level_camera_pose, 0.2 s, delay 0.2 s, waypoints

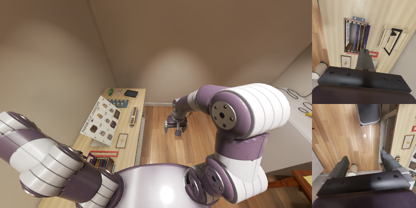R 112 566 309, 0 100 0, -100 0 -6, 94. L -456 738 165, -1 100 0, -100 -1 4, 1. Base. Camera 993, 0 73 68, 100 0 0
R528642327500600500400500494094 L386684291499600500400499504001 B500500500

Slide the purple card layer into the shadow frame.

L402685291500600499400500504000
